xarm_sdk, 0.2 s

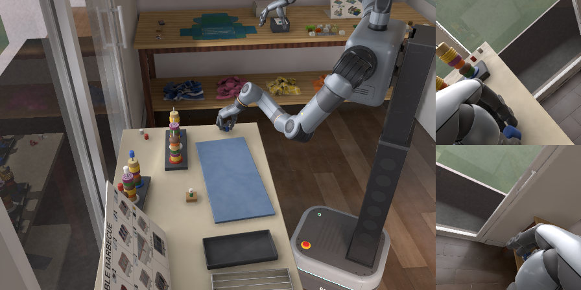R 542 -270 393, 0 0 -100, 100 0 0, 96, tips 17 -13 122, 29 106 123, 6 107 125, -18 107 121. L 600 100 21, 0 0 -100, -88 -47 0, 14, tips 17 -31 123, 25 -61 125, 6 -61 124, -13 -40 66. Base. Camera -119 1554 1121, 38 -71 -60, -89 -46 -1
right.set_servo_cartesian([542.0, -270.4, 393.0, -180.0, 0.0, 90.0])
right.set_gripper_position(850)
right.move_thumb(16.8, -12.7, 121.9)
right.move_index(29.1, 106.0, 123.5)
right.move_middle(5.6, 107.0, 124.6)
right.move_ring(-18.0, 106.8, 121.1)
left.set_servo_cartesian([599.9, 99.9, 20.7, 179.9, 0.2, -61.9])
left.set_gripper_position(123)
left.move_thumb(16.5, -30.8, 123.4)
left.move_index(24.8, -61.1, 125.0)
left.move_middle(5.6, -61.2, 124.2)
left.move_ring(-13.1, -40.4, 66.5)
base.move(0.0, 0.0, 0.0)

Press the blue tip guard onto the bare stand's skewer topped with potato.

right.set_servo_cartesian([542.2, -270.4, 392.9, -180.0, 0.0, 90.0])
left.set_servo_cartesian([599.7, 99.7, 20.4, 179.8, 0.2, -61.9])
left.move_thumb(16.6, -28.6, 123.3)
left.move_index(24.8, -61.6, 124.0)
left.move_middle(5.6, -57.3, 124.2)
left.move_ring(-13.1, -40.4, 66.6)
base.move(0.2, 0.0, 0.0)
